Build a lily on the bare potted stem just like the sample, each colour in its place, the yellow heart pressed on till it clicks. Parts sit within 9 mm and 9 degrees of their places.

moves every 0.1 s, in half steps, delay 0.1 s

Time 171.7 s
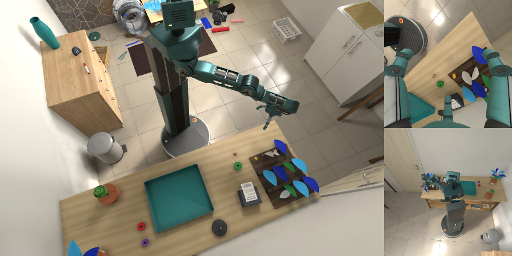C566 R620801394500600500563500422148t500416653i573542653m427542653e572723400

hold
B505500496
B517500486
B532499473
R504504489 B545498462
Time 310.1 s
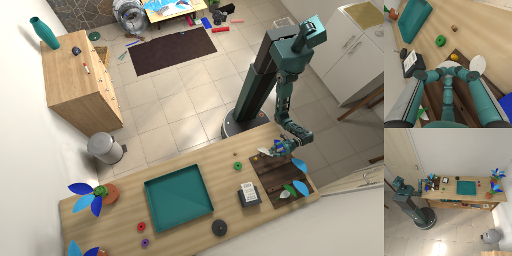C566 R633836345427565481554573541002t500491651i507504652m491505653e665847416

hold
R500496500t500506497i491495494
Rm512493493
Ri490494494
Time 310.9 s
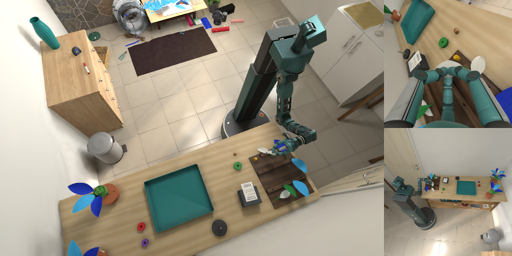C566 R636828345427565480554573541001t500492651i507504652m491505653e668845412

R531448509
R525458510
R517472507
R508486503
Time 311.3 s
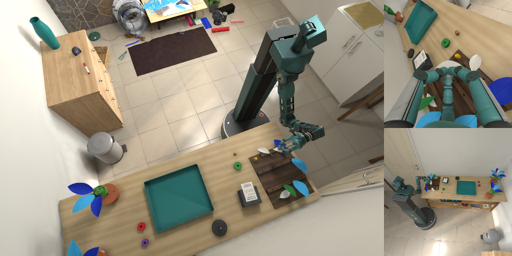C566 R641819347427565480554573541001t500492651i507504652m491505653e673841408

hold
hold
hold
B497500494
B491500484
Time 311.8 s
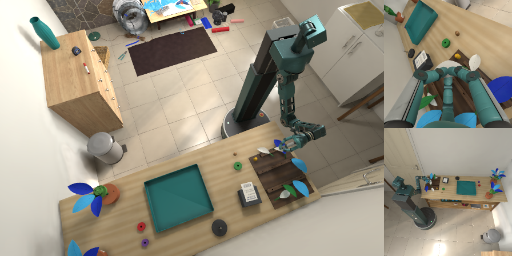C566 R641819348427565481555573541001t500492651i507504652m491505653e673841408

B484500472
B478501461
R496498503 B472501451
B467502443
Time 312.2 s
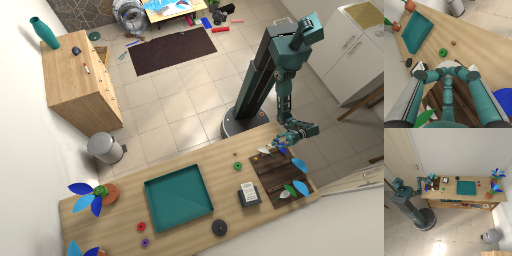C566 R625819358425565489559573534001t500492651i507504652m491505653e664841414

B463502435
B460503429
B457503425
B456503423
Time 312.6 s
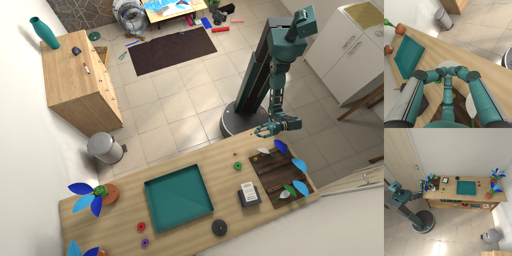C566 R599819381424565505565573521001t500492651i507504652m491505653e648841429

R500498502500502500500 B456503422
B456503422
B458503426
B460503430
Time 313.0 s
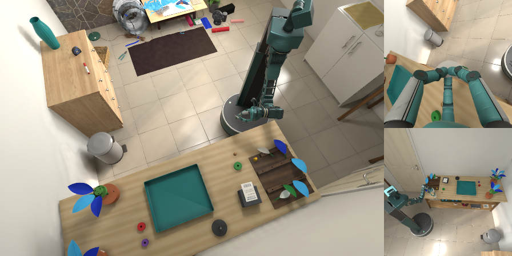C566 R576819414428565523568573505001t500492651i507504652m491505653e635841448

R502500499 B464503436
B468502444
B473502454
B478501463
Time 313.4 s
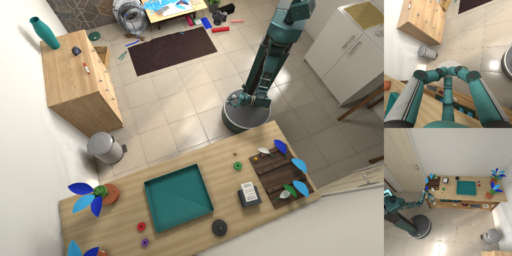C566 R565819441433565535568573493001t500492651i507504652m491505653e629841464

R501502497 B485501474
R502502496 B492501485
R501502494500498500500 B498501493
B505501493
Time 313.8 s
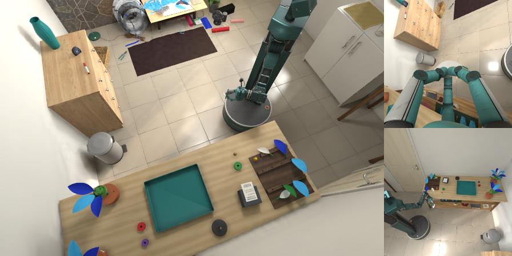C566 R563819449435565538567573490001t500492651i507504652m491505653e628841469

B513501486
R499500498 B521500477
R496502498 B528500468
B534499461
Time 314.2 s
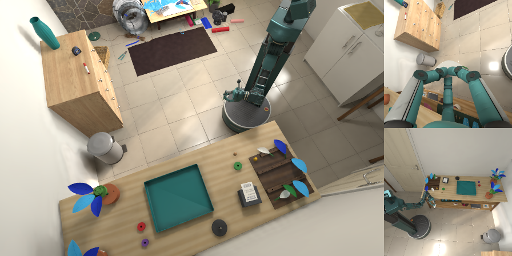C566 R555819447436565541567573487001t500492651i507504652m491505653e621841464

B541499455
B547498449
R497500500 B553497444
B558496439
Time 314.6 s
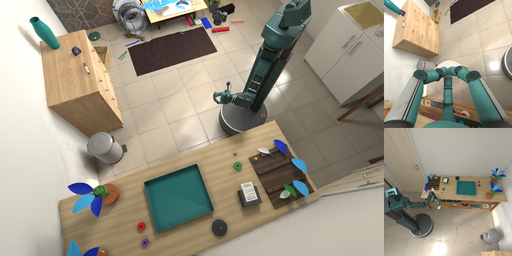C566 R533819445442565549564573478001t500492651i507504652m491505653e600841453

B562496437
R497502500 B565495434
R499502502500502500500 B568495431
B571494430
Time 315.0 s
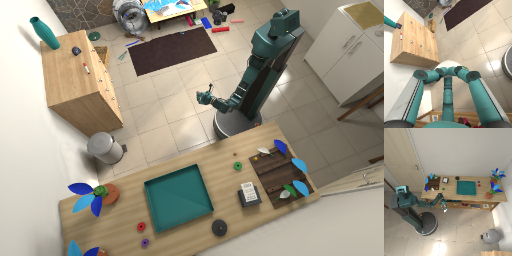C566 R502819448453565560559573466001t500492651i507504652m491505653e570841443

B573494430
R497500501 B573494430
B573494432
B572494433
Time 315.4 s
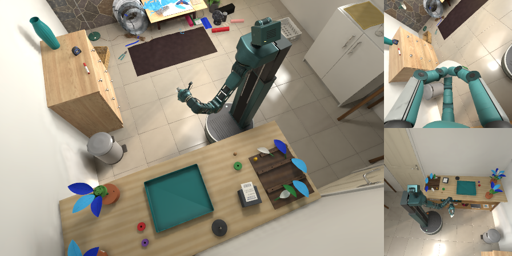C566 R468819458468565568550573454001t500492651i507504652m491505653e533841438

B570495435
B567495438
B564495440
B560496444
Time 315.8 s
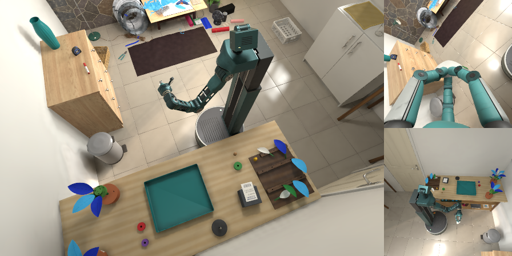C566 R439819473482565573540573445001t500492651i507504652m491505653e499841440

B555496449
B550497454
B544497459
R502498498 B538497466
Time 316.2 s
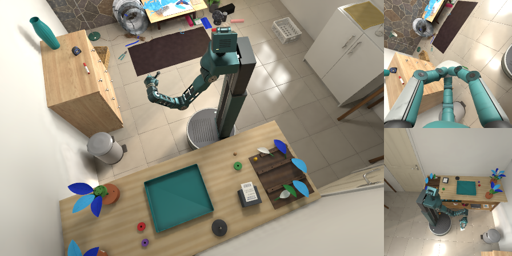C566 R419819488493565575531573439001t500492651i507504652m491505653e474841447

B531498473
R504498500500498500500 B524498482
R504498500 B517499488
R504498498 B510499494
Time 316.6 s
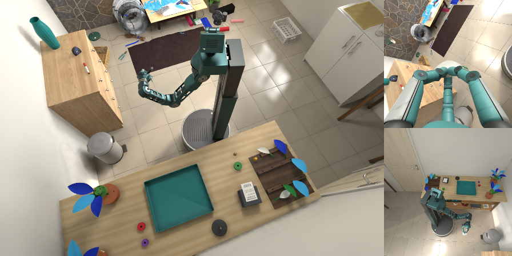C566 R410819496498565576527573437001t500492651i507504652m491505653e462841451

B503499500
B501499504
B502499508
B504499513
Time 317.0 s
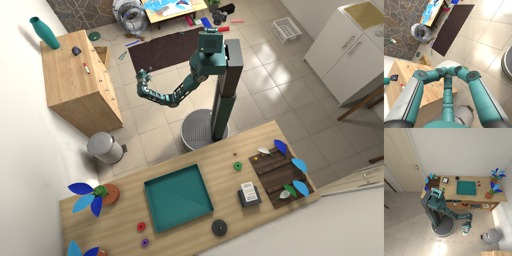C566 R409818494497565576528573438001t500492651i507504652m491505653e461841450

B505499521
B507499528
R500500498 B508499534
B509499540
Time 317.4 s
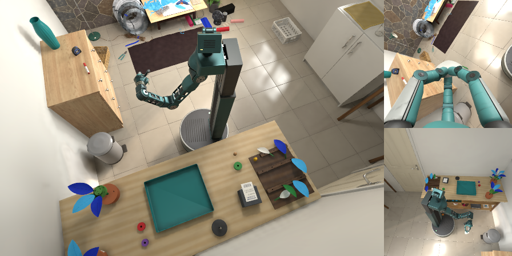C566 R404819485492565575532573440001t500492651i507504652m491505653e459841445

B511499546
B513499552
R498500498 B514500558
B514500564
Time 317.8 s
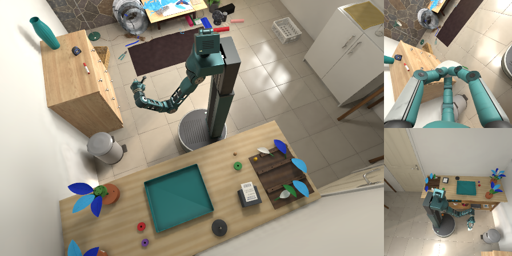C566 R397819468482565573540573445001t500492651i507504652m491505653e457841435

B515500568
B517500572
B518500577
B519501582
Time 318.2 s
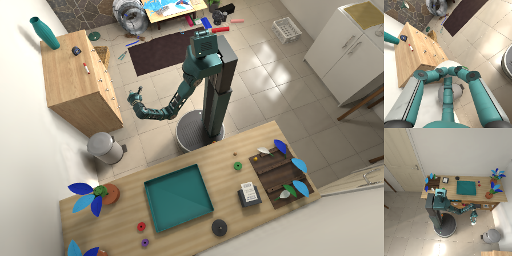C566 R392819442468565569550573453001t500492651i507504652m491505653e457841421

B520501586
R501500498 B520501588
B521501590
B521502592
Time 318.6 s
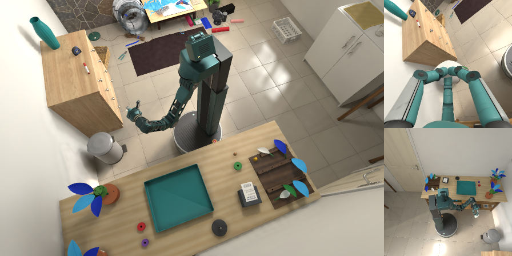C566 R392819409453565560559573466001t500492651i507504652m491505653e460841404

B522502595
B522502596
B523502595
B523502596
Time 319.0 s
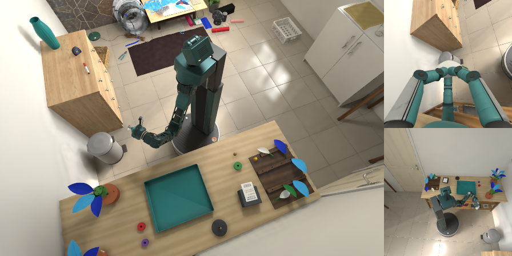C566 R401819374440565546566573482001t500492651i507504652m491505653e468841387

B523502596
B522502596
B522503594
B522503592
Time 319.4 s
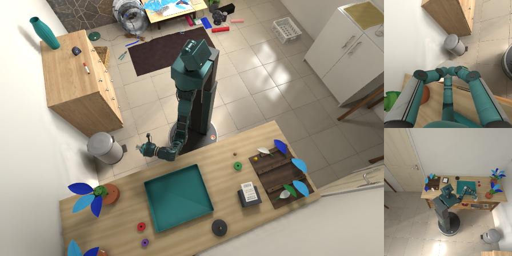C566 R420819342430565528568573500001t500492651i507504652m491505653e481841372

B522503589
B521503586
B520503583
B520502580
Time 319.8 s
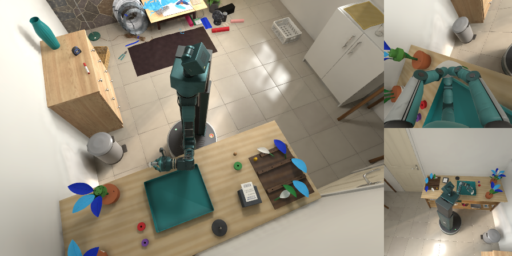C566 R445819317425565510566573518001t500492651i507504652m491505653e497841361

B519502576
B518502572
B517502568
B516502563
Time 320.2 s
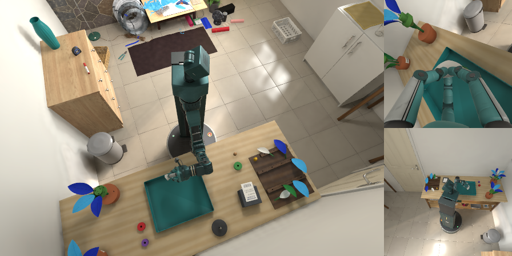C566 R470819300425565493561573531001t500492651i507504652m491505653e512841355

B515502559
B514502554
B513502549
R498500502 B511502543
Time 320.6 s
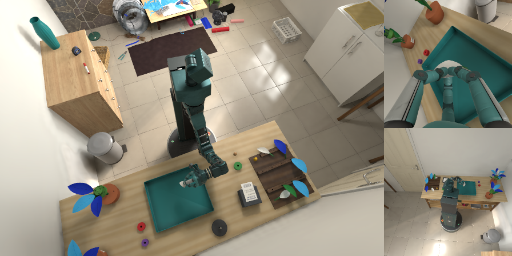C566 R493819292427565481554573541001t500492651i507504652m491505653e524841353

B510502538
B508502534
B507501529
B506501523
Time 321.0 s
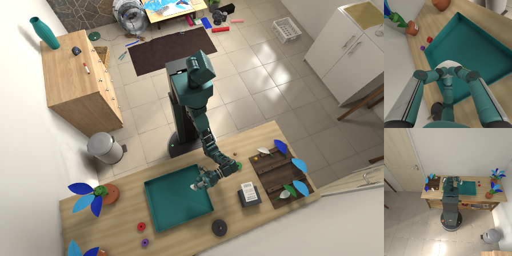C566 R507819289429565473550573547001t500492651i507504652m491505653e532841352

B505501518
R498500499 B503501512
B501501507
hold
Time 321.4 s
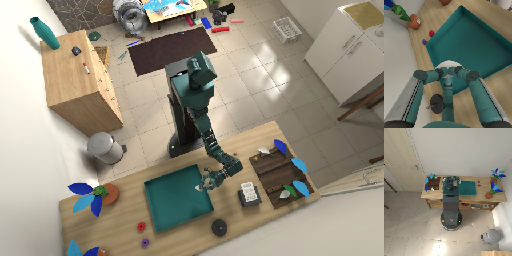C566 R512819288430565470548573548001t500492651i507504652m491505653e534841352

hold
hold
hold
R476496488500502500500 B500500500
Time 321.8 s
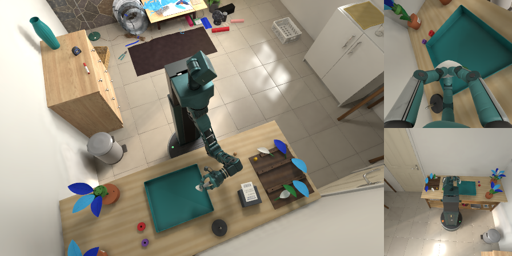C566 R512819288430565470548573549001t500492651i507504652m491505653e535841352

R449490475503506499500
R427486466503508499500
R413482464503508499500
R398478465502508501500
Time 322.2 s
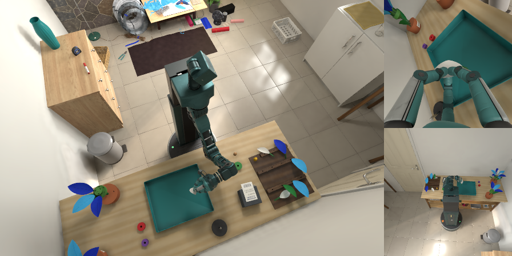C566 R498816282430566475551572547001t500492651i507504652m491505653e529838346

R388476468502510501500
R383474473500510500500
R380474480500510500500
R380474487499510502500
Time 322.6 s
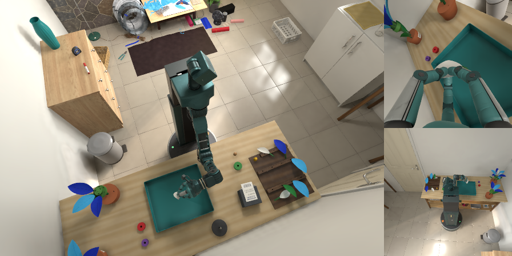C566 R473811276428567481555571544001t500492651i507504652m491505653e516835337

R382472489499508502500
R381470491499508502500
R382470494499506502500
R382472494499506502500
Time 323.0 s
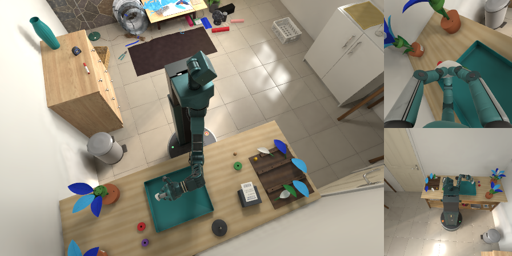C566 R447805274426566486557572541001t500492651i507504652m491505653e502830331

R382470496499504502500
R380470495499502502500
R380472495
R380472495
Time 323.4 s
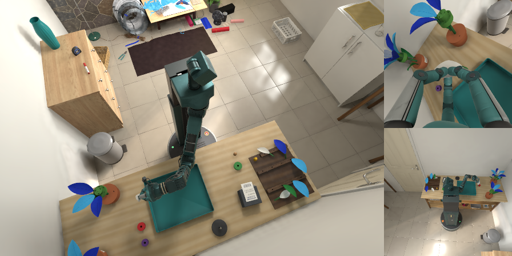C566 R421799273426566488557572539001t500492651i507504652m491505653e486823328

R382474494500498500500
R384474496499496497500
R385476499
R389476504496496499500
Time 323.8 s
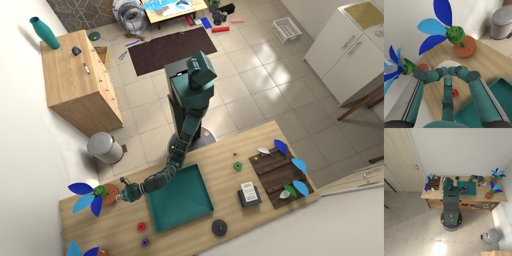C566 R395793272427567487558571540001t500492651i507504652m491505653e470813328

R397476507494496500500
R406478510493496502500
R417482509492496504500
R430484507492494506500
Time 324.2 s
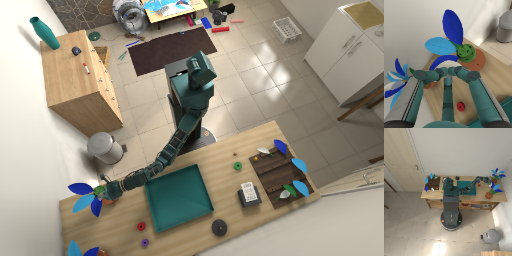C566 R374789274427566483557573538001t500492651i507504652m491505653e458805332

R442488502493494508500
R462502500495496509500
R479516500496498507500
hold
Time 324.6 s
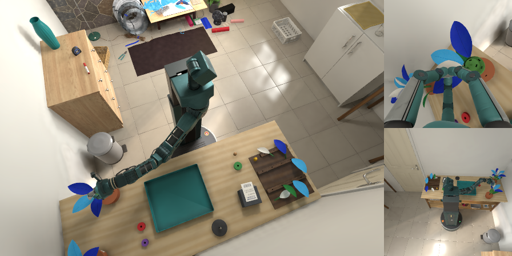C566 R365789274424561478552577537001t500492651i507504652m491505653e454804335

R498504499
hold
hold
R502500501 E498500
E488500
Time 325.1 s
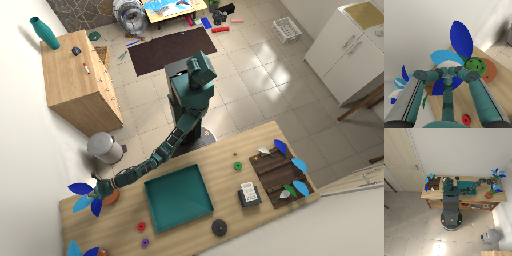C566 R365789274424561478551578537001t500492651i507504652m491505653e454805335

E468500
E441501
E412502
E386503
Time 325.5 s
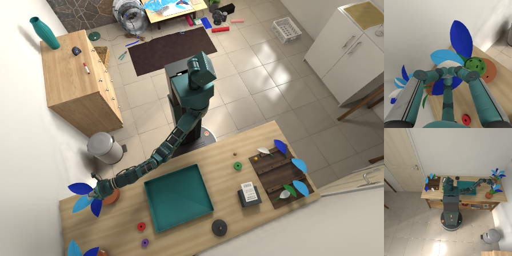C566 R365789274424561478551578537001t500492651i507504652m491505653e454805335

E364504
E346504
E334504
E328505
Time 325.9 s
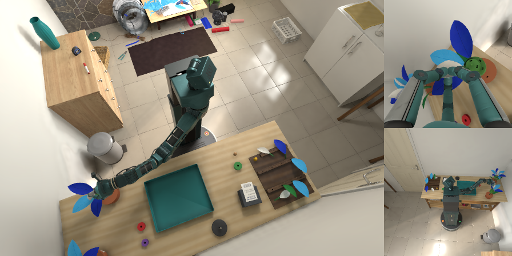C566 R365789274424561478551578537001t500492651i507504652m491505653e454805335

E328505
E335505
E347504
E366503
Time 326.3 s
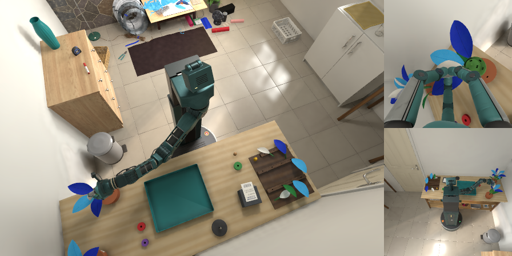C566 R365789274424561478551578537001t500492651i507504652m491505653e454805335

E389503
E416502
E446501
hold
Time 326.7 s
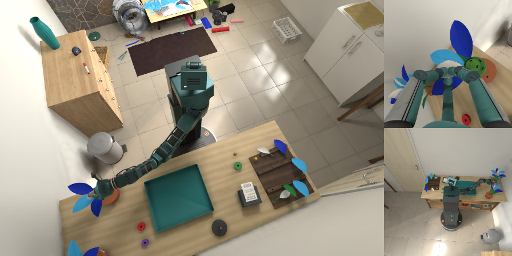C566 R365789274424561478551578537001t500492651i507504652m491505653e454805335

hold
hold
hold
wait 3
R500500502500496498500
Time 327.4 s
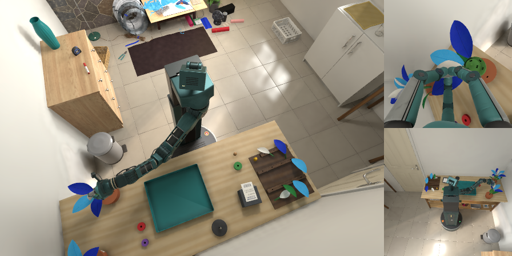C566 R365789274424561478551578537001t500492651i507504652m491505653e454805335

R498500502500494498500
R498502502
R498506502
R498510498
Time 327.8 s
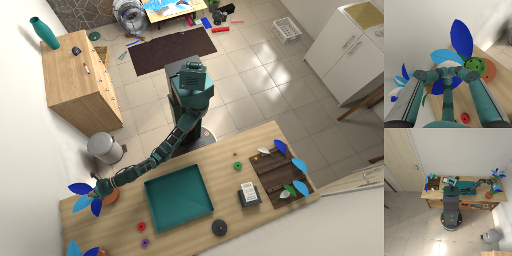C566 R365790274425561476551577538001t500492651i507504652m491505653e453805336

R498510498
R500510500
R502508502
R502504500
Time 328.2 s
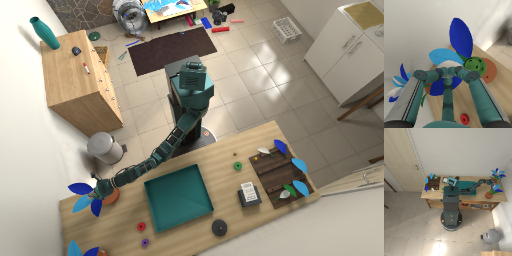C566 R364792274425561476551577538001t500492651i507504652m491505653e454807336

hold
R500500500
hold
hold
R500504500
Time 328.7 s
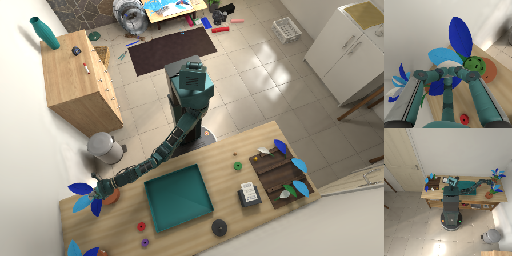C566 R365792274425561476551577538001t500492651i507504652m491505653e454807336

R500508500
R500512500
R500514500500498500500
R500514500
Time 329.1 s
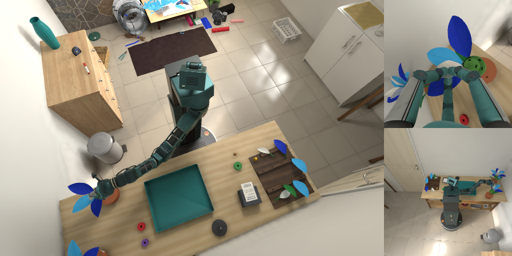C566 R365794274425561475551577538001t500492651i507504652m491505653e454808337

R500510502
hold
hold
hold
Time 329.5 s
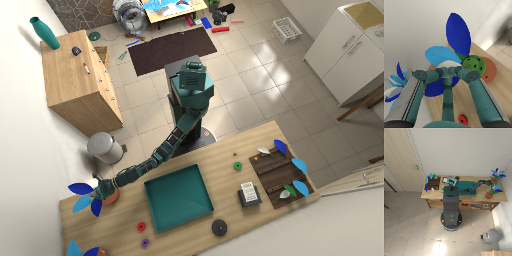C566 R365796274425561475551577538001t500492651i507504652m491505653e454809337

Rt500505497i491495494m511494493
Rt500497500i500500498m503499497
Rt500489501i509505500m493504499
Rt500486502i512507501m490506500
Rt500487501i513508501m489506500
Rt500494501i508505501m493504501
